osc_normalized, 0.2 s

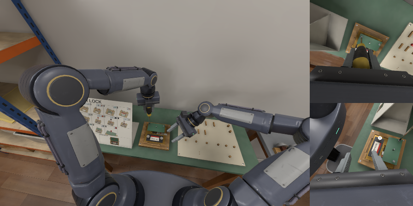R 346 -38 1016, -31 64 -70, 90 44 0, 52. L 449 103 1078, 0 1 -100, 30 -95 -1, 31. Base. Camera 50 10 1590, 66 10 -74, 14 -99 0

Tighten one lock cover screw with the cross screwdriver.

[0.000, 0.000, 0.000, 0.000, 0.000, 0.000, 0.05, 0.002, 0.006, 0.000, -0.005, 0.006, -0.620, 1.00, 0.000, 0.000, 0.000]
